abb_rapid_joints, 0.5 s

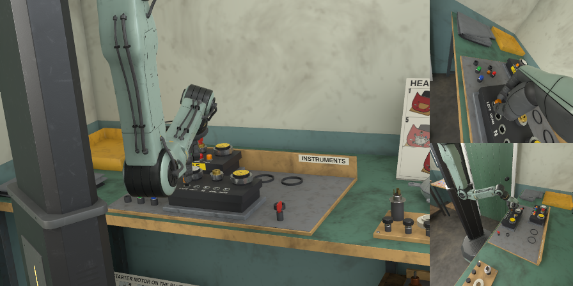R joints -42 -4 111 21 -77 -34, 344 358 109, 0 0 -100, 22 98 0, 2, tips 20 41 148, 21 69 150, 8 54 76, -13 52 68. Torso joints 815. Base. Camera -476 -1279 747, 47 83 -29, 85 -51 -9
MoveAbsJ [-42.3,-3.8,111.5,20.9,-76.8,-34.3], vmax, fine, tool0;
g_MoveTo 1.9;
Set_thumb [20.5,40.7,148.2];
Set_index [21.5,69.3,150.3];
Set_middle [8.5,54.0,75.9];
Set_ring [-13.4,52.1,67.5];
Set_torso [815.5];
Set_base [0.0,0.0,0.0];

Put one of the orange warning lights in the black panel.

MoveAbsJ [-42.4,-3.9,110.5,20.9,-75.9,-34.6], vmax, fine, tool0;
g_MoveTo 0.3;
Set_thumb [20.5,39.8,148.2];
Set_index [21.4,70.5,150.3];
Set_middle [8.4,54.0,75.8];
Set_ring [-13.4,52.2,67.5];
